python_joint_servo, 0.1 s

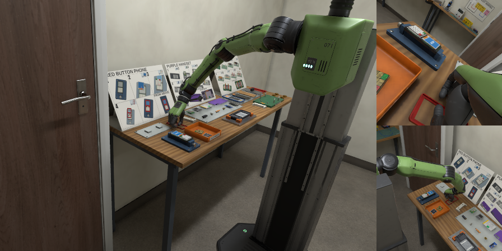R joints -56 64 56 40 57, 122 -607 2, 0 0 -100, 99 16 0, 7, tips 17 31 106, 18 63 108, 6 44 74, -10 40 66. Torso joints 787. Base. Camera 1046 276 584, -69 -60 -40, -68 72 10
arm.servo_j([-0.977, 1.120, 0.982, 0.698, 0.992])
arm.gripper.move(0.007)
arm.move_thumb(0.017, 0.031, 0.106)
arm.move_index(0.018, 0.063, 0.108)
arm.move_middle(0.006, 0.044, 0.074)
arm.move_ring(-0.010, 0.040, 0.066)
torso.move(0.787)
base.move(0.000, 0.000, 0.000)

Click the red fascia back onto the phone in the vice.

arm.servo_j([-0.983, 1.128, 0.980, 0.707, 0.998])
arm.move_index(0.018, 0.062, 0.108)
arm.move_middle(0.006, 0.044, 0.075)
arm.move_ring(-0.010, 0.040, 0.067)
torso.move(0.779)
